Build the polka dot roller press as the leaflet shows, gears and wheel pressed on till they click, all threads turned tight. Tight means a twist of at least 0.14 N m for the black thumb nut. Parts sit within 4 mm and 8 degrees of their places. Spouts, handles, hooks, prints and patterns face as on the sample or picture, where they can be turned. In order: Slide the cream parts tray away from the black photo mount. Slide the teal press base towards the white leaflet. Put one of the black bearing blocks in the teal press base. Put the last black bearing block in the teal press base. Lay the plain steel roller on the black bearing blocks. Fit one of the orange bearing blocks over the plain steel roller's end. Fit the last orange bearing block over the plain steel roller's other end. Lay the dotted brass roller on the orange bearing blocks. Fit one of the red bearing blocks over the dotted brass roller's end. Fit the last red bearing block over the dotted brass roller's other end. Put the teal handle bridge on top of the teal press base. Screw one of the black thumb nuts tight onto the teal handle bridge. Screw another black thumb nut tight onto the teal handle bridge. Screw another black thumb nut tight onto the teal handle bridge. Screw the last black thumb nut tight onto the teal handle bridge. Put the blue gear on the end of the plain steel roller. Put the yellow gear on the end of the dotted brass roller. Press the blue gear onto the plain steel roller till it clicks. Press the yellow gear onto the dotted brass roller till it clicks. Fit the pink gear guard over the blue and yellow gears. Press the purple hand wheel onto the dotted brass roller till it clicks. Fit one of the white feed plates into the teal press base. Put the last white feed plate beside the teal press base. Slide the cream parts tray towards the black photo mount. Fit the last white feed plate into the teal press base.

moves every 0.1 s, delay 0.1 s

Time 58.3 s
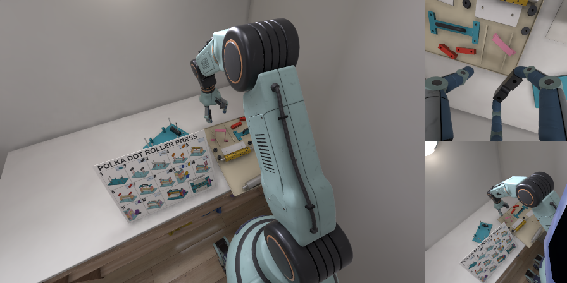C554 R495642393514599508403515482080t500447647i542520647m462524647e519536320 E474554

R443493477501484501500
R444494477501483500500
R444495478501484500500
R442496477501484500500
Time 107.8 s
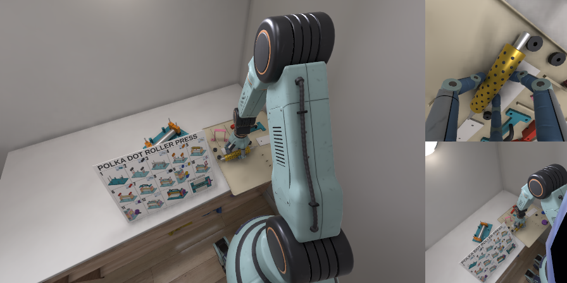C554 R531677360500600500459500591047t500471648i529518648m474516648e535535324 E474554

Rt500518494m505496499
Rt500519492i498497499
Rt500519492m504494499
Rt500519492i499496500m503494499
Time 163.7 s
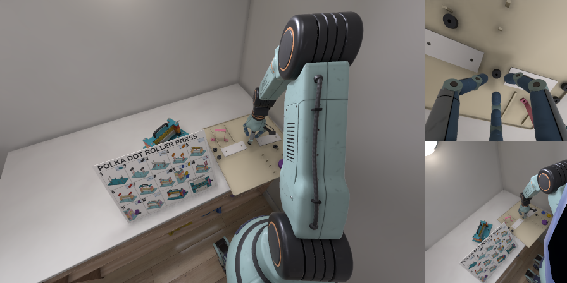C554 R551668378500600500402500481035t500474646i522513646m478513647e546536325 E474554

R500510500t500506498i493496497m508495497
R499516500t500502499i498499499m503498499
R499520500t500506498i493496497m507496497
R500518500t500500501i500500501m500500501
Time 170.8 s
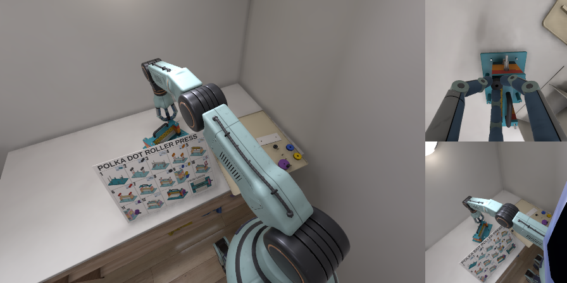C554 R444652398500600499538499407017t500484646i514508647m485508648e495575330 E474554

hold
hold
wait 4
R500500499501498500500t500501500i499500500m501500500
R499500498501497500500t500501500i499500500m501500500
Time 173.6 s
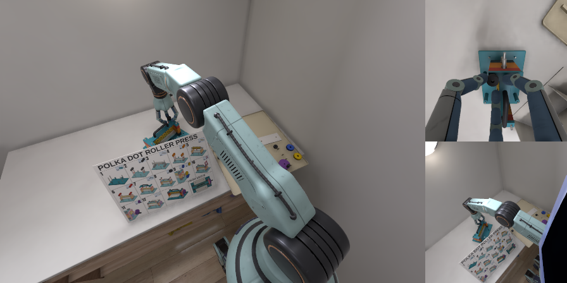C554 R446653396500600500540500409029t500475648i518511647m481511647e496569328 E474554

R502501511t500507498
R495500511
R490501508t500501500
R488501502t500498500
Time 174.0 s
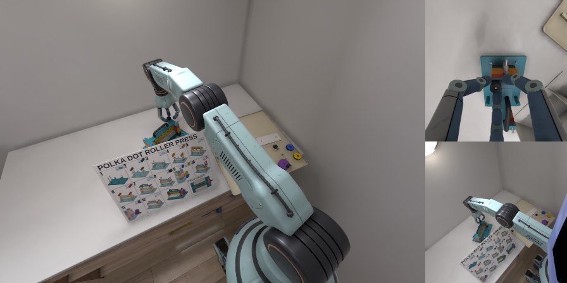C554 R444653400501600500540500409027t500482646i519511647m480513648e495577331 E474554

R490501495m501496499
R493500490m501498500
R498500488
R503500488i494501499m500501500
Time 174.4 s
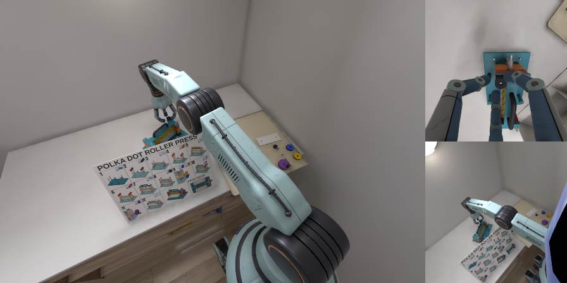C554 R442653396501600500540500409029t500480646i523511648m481510647e494575329 E474554

R509500492i492501498m500501500
R512500498i495500499
R512500505i499500500
R510501509t500506499i501499501
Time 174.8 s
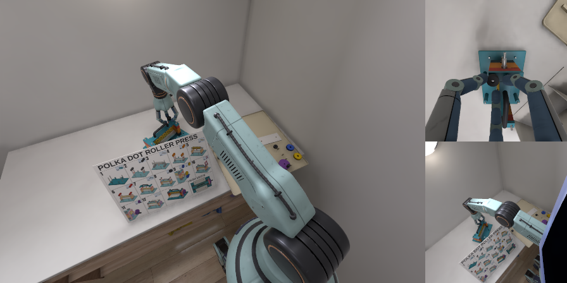C554 R446653396500600500540500409028t500476647i517511647m481511647e496569328 E474554

R502501511t500507498
R495500511i501500500
R490501507t500501500
R488501502t500498501m501495499
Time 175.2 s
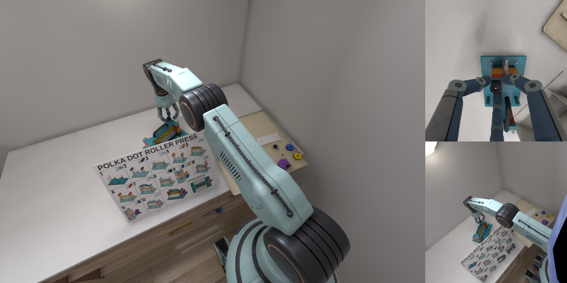C554 R444653400500600500540500409027t500482646i518511647m480514648e495577331 E474554

R490501496m501495499
R493500491m501498499
R499500489m501500500
R505500492i494501499
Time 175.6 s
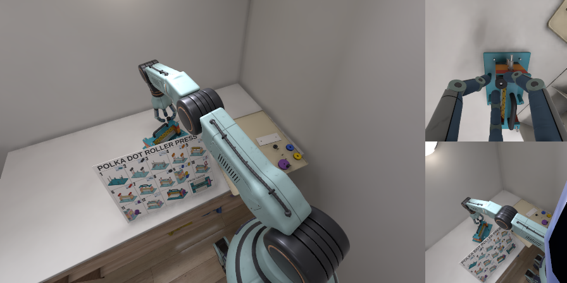C554 R442653396501600500540500409029t500480647i522511648m481511647e494575329 E474554

R506500498i493500498
R505500504i497499499
R503500504i500499500
hold
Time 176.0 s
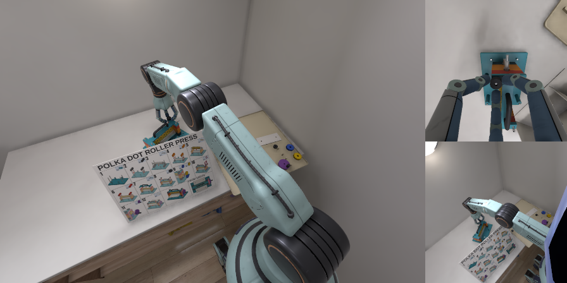C554 R444653397500600500540500408026t500479647i518511646m481511647e495573329 E474554

hold
R500500501500499500500m501500500
R500499502
R497499502500499500500
R494500499
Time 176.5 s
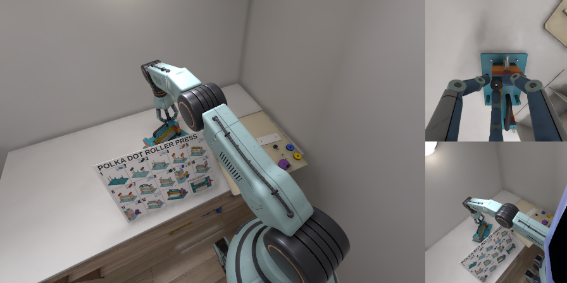C554 R443653398500600500541500409026t500479647i518510647m482511647e495575330 E474554

R496501494
R501500491
R507500493i497500499
R511499499
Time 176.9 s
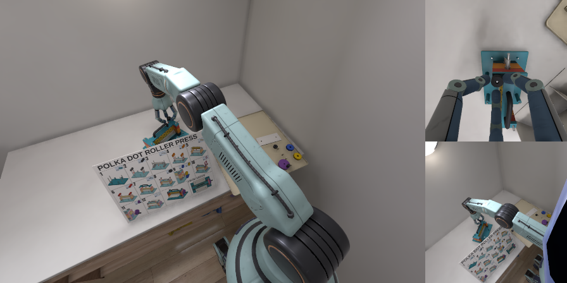C554 R443653395500600500542500409027t500478647i519510647m482511647e495570328 E474554

R512500505
R509501510t500505498
R502501512t500505498
R495500511t500502499
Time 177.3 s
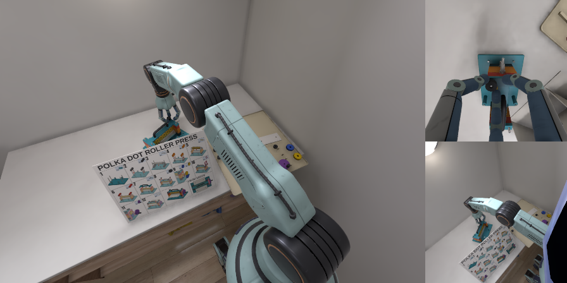C554 R447653398500600500542500409027t500479647i518510646m481512648e496572330 E474554

R490500508t500499500m502496498
R488501503m503493497
R490501496m504492497
R493500490
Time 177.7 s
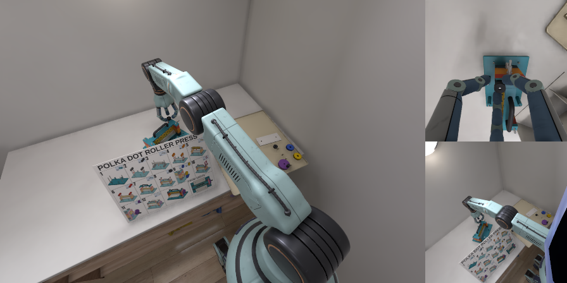C554 R443653400501600500542500409026t500479646i518510646m481511646e494580330 E474554

R499500488m501500500
R504500488m500502501
R508500492i494502499m499502501
R511500499
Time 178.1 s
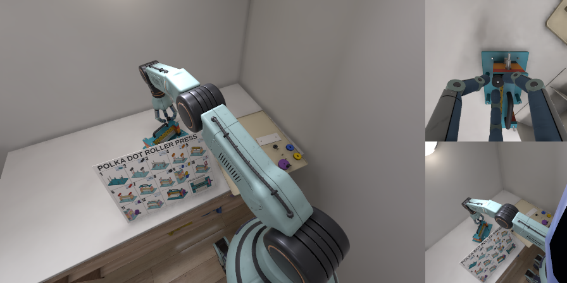C554 R443653395500600500542500409026t500478647i519510647m483510646e495570328 E474554

R512500505t500502500i499500500
R509500509t500505499i501499500
R502500512
R495500512t500501499
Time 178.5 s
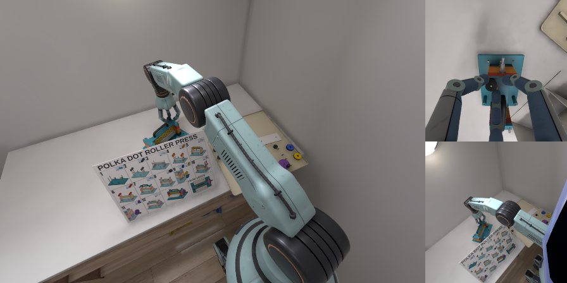C554 R446653399500600500542500409027t500480647i518510646m481514647e496572330 E474554

R490501508
R488501503t500499500m503493498
R490501496m504492498
R493500490
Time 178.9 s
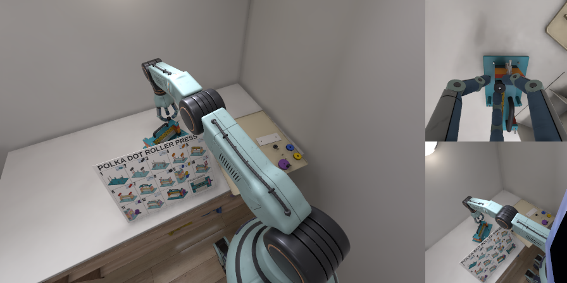C554 R443653400501600500542500409026t500479646i518510646m481511647e494580330 E474554

R498499488m501500500
R504500488i496502499
R509500492i494502499
R512500498
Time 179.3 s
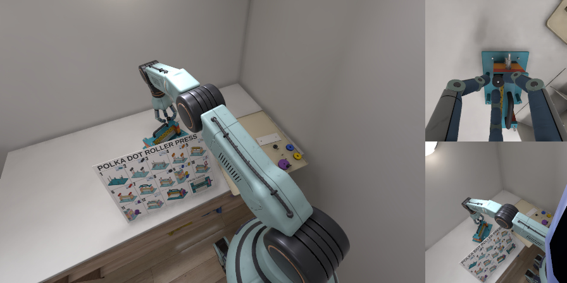C554 R443653395500600500542500409026t500478646i519511647m483510646e495570328 E474554

R511500505i499500500
R509500509t500505499
R502501511t500505499i501499500
R495500512
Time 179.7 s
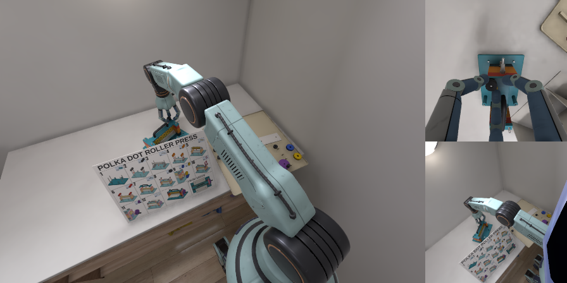C554 R446653399500600500542500409027t500480647i518511646m481513647e496572330 E474554

R490501508t500499500
R488501503t500499500
R489501497m504492498
R493500491m503495499
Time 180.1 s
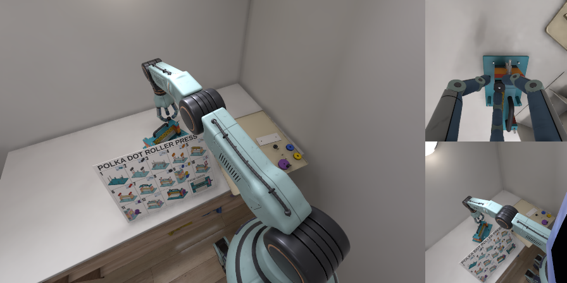C554 R443653400500600500542500409027t500479646i518510646m481512647e494580330 E474554

R499500488m500499500
R503500488i496502499
R507500494i494502499
R509500501
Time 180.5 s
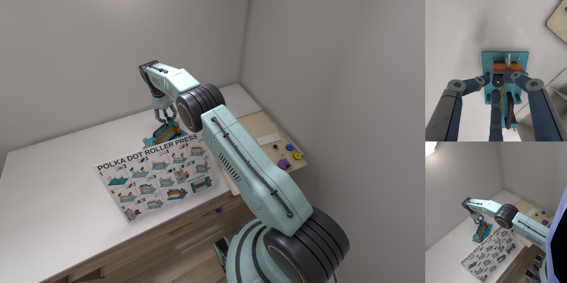C554 R443653396500600500542500409026t500479647i519510646m482510646e495571328 E474554

R505500505i499500500
R500500506
hold
R499500501i501500500
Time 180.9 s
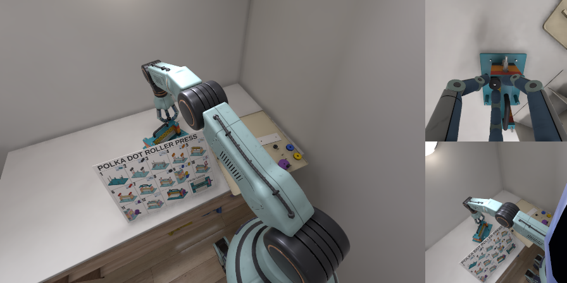C554 R444653397501600500542500409025t500479647i517511646m482510646e495573329 E474554

hold
hold
R499500499
R497499498
R494499499
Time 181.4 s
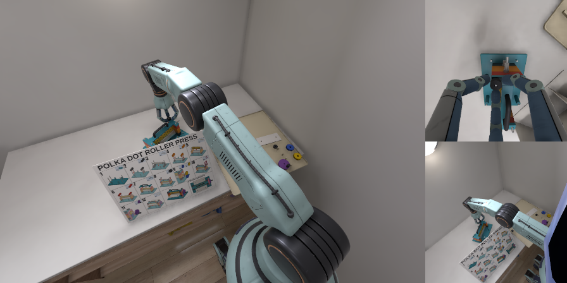C554 R444653397500600500542500409026t500479647i518511646m482510646e495573329 E474554

R493500499
R496501495
R500501491i497498500
R506500493
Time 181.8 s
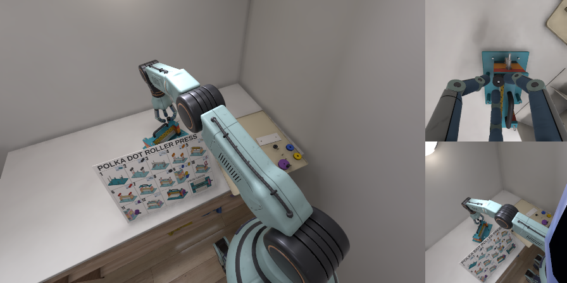C554 R442653395501600500542500409027t500479647i520511647m482510646e494572328 E474554

R511499499
R512500505
R510501509t500505499
R503501511t500506498
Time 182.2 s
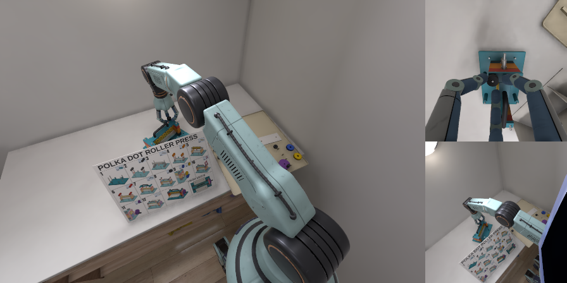C554 R446653396500600500542500409027t500476647i518510647m482510646e496570329 E474554

R495500511t500504499
R490500508t500501500
R488500503t500499500
R490501496m503495499
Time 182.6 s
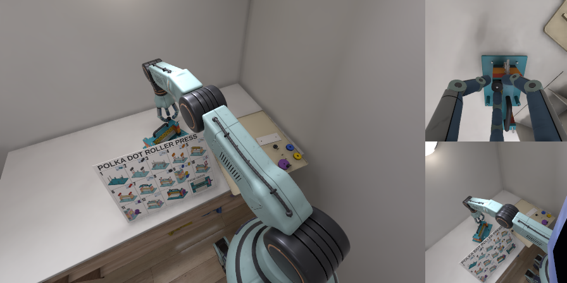C554 R443653400501600500542500409026t500481646i518510647m480513647e494580331 E474554

R493500490t500499500m502498499
R498500487i497500499m501500500
R503501487i494501498
R508501492i492501497m499501500
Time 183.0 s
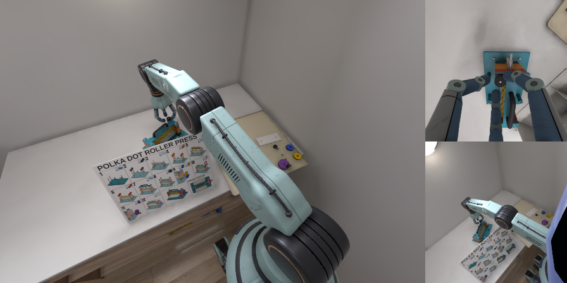C554 R442653395501600500542500409027t500479646i522510647m482510647e494572328 E474554

R511500498i494501498
R509500505i499500500
R505500508t500505499i501500501
R499501506t500505499
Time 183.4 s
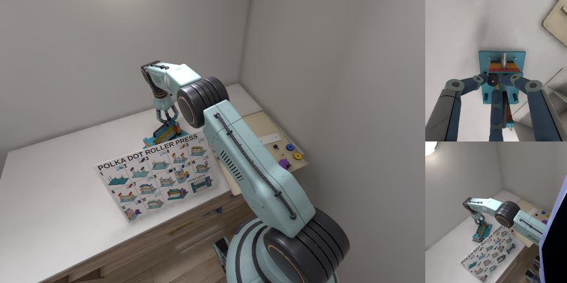C554 R445653396500600500542500409027t500477647i517510646m482511646e496571329 E474554

R495500502t500504499
Rt500501499
Rt500499500
hold
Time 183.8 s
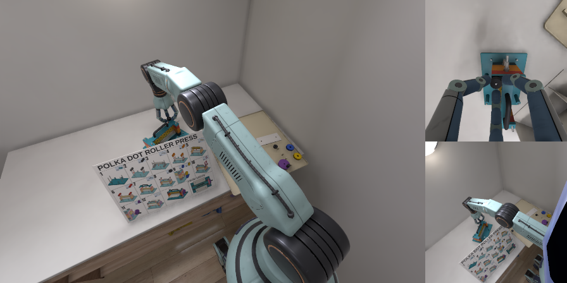C554 R444653397501600500542500409025t500480646i518511647m482511646e495573329 E474554

R499500500
hold
hold
R500501500t500505500i496497500m504498500
R500502500
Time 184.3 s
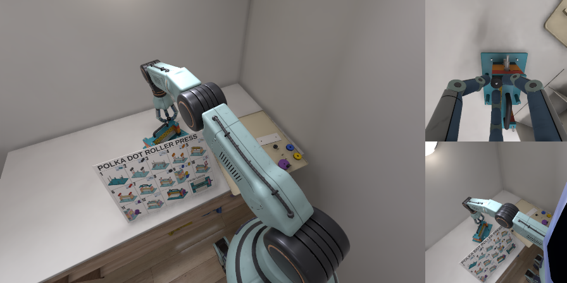C554 R444653397500600500542500409022t500482647i517509647m483510647e495573329 E474554

Rt500505500i495497500m504498500
Rt500499500i500500499m504497500
Ri500500499m504497500
Rt500504498i495497497m503498498
Rt500512495i486492494m510495494
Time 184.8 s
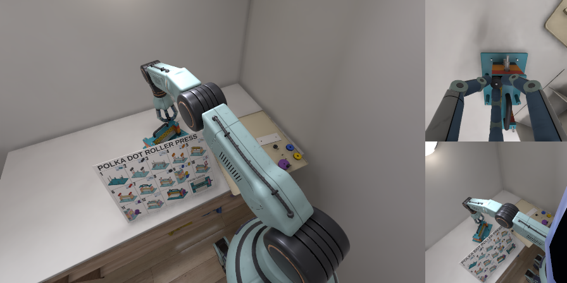C554 R444653397500600500542500409018t500483647i516509646m487508646e495573329 E474554

R500501500500504500500t500515494i482490491m514492491
R499500500500523500500
R499500500500542500500
R500500500500550500500i483490491
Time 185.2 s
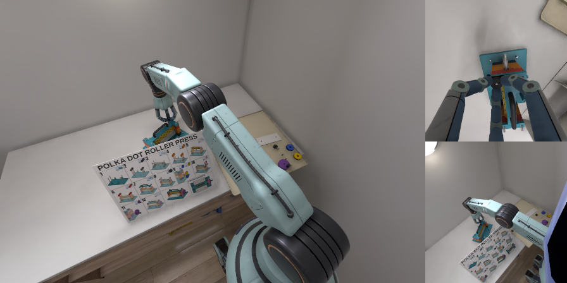C554 R443653397500600500509500400016t500484647i515509647m488508646e495574329 E474554

R500500500500551500500t500514493i481489489m515491491
R500500500500552500500t500516492i479488488m517490490
R500500500500553500500t500518490i477487486m519489488
R501500500500553500500i477488486m518489488
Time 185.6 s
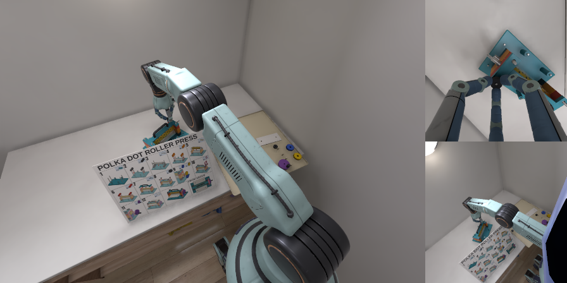C554 R443654398500600500429500430015t500484646i516507646m489507645e495574329 E474554

R501500499500552499500
R500500499500553499500
R500500498500552500500
R500500498500552500500i475490486m516488489
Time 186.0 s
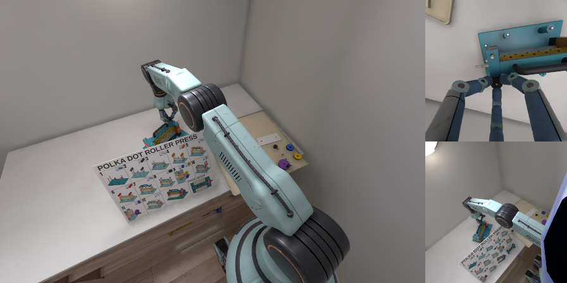C554 R444654398500600500400500491015t500484646i517506646m489509645e495574329 E474554

R500500498500549500500
R499500498500531500500
R499500498500511500500i474492486m514485489
R498500498
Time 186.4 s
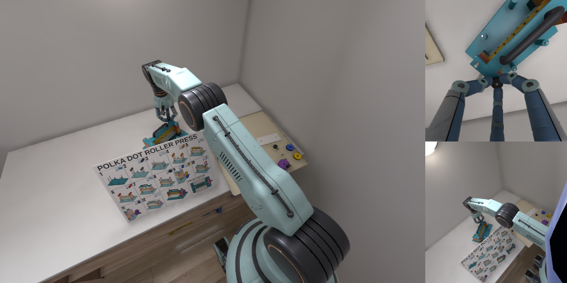C554 R444654398500600500407500537016t500485646i517505647m490510645e495574329 E474554

Rt501517491i473494486m513483489
R498500498500502500500
R498500498500513500500
R499500498500524500500t501518491i472495486m513482489
R499500498500528500500
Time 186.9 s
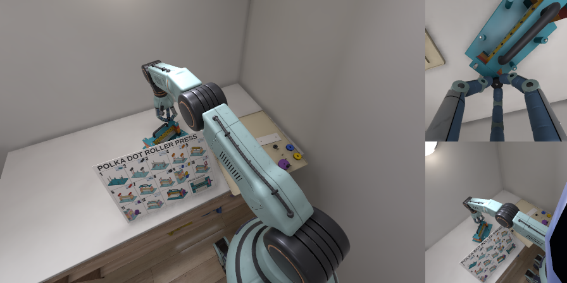C554 R444654397500600500413500549015t500485646i516504646m490511646e495573329 E474554

R500500499500529500500t501517491i473498487m513479488
R500500499500529500500t501517491i473500487m513477487
R500500499500527500500
R500500499500517500500t501517491i472502487m512475487
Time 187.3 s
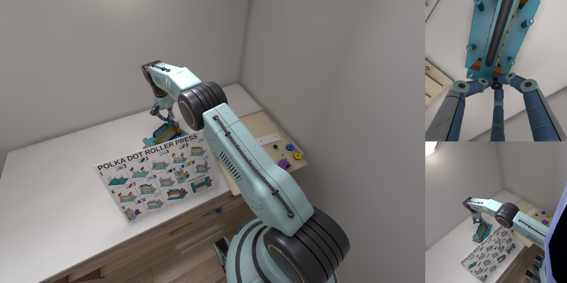C554 R444654397500600500441500580015t500485646i516503646m490512646e495573329 E474554

R500500499500507500500t501517491m511474486
Rt501516491i471503486m511473486
R500500500t502516491i471504486
Rt502516491
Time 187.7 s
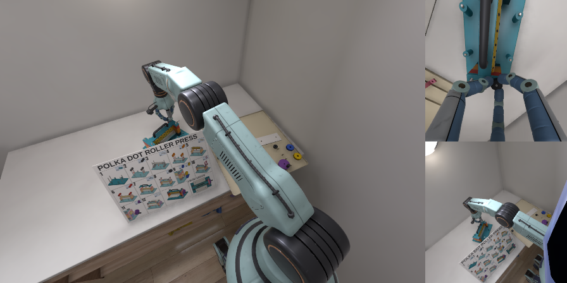C554 R444654397500600500449500586015t500486646i516503646m490513646e495572329 E474554

Rt502518490i469503484m512471484
Rt502519490i467503483m513470483
R500500500500503500500t502519489m514469482
R500500500500513500500t502519489
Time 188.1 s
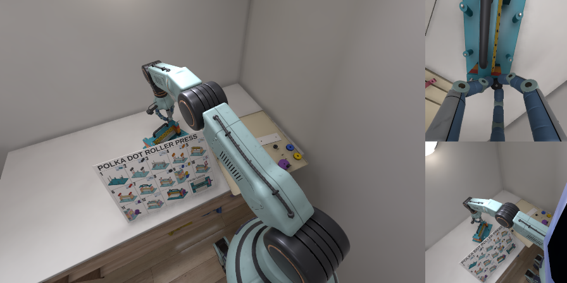C554 R444654397500600500449500586015t500486646i515503646m490512646e495573329 E474554

R501500500500523500500t502519489
R501500500500528500500t502519489
R501500500500527500500t502519489
R501500500500517500500t502519489
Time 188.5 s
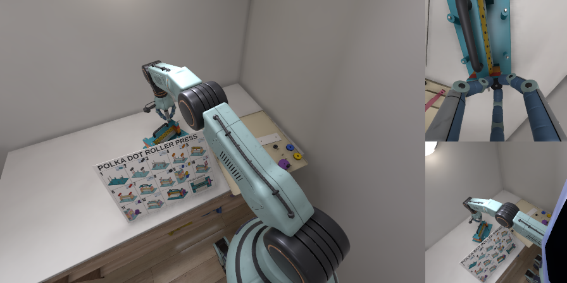C554 R444654397500600500479500598015t500486646i515504646m489512646e496572329 E474554

Rt502519490
Rt502519490
Rt502519489
Rt502515492i474499487m514477486
Rt501505498i492499497m505493497
Rt500499500i501501500m499500500
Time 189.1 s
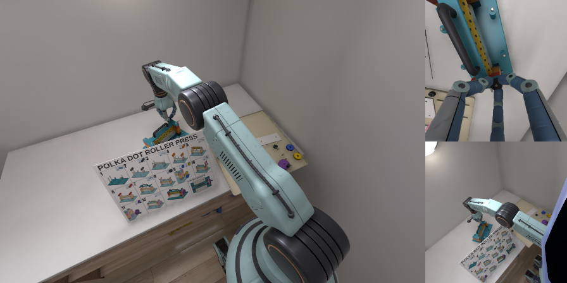C554 R444654397500600500488500599015t500485646i516503646m490513646e496572329 E474554

Rt500497500i502503500m496501500
Rt500495500i502504500m494501501
Rt500494500i502506500m493500501
R500500500t500496500i502507500m494498500
